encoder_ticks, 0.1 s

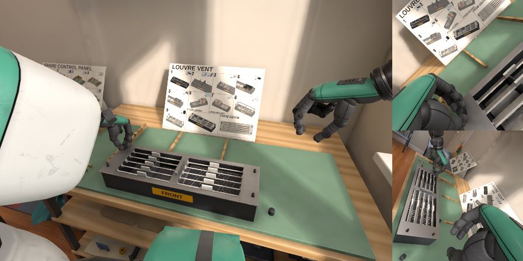R joints 106 93 -62 95 129 -88 -44, 426 -402 263, 11 15 -98, 53 83 19, 20, tips 15 29 125, 23 64 125, 7 64 126, -10 40 66, -21 40 59. L joints 104 52 -84 115 66 -68 49, 546 104 102, 3 -2 -100, -95 32 -3, 8, tips 15 -34 124, 24 -57 126, 6 -57 126, -10 -40 63, -21 -39 56. Torso joints 178. Base. Camera 24 -216 499, 84 12 -52, 14 -99 -1
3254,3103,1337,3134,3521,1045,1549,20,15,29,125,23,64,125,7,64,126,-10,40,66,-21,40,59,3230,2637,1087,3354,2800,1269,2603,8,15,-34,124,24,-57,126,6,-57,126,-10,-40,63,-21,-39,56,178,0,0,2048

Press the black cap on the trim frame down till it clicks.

3254,3104,1337,3135,3521,1045,1549,20,15,30,125,23,64,125,7,64,126,-10,40,66,-21,40,59,3234,2637,1091,3354,2805,1264,2601,0,16,-45,121,22,-52,124,5,-52,123,-10,-40,60,-20,-40,55,178,0,0,2048
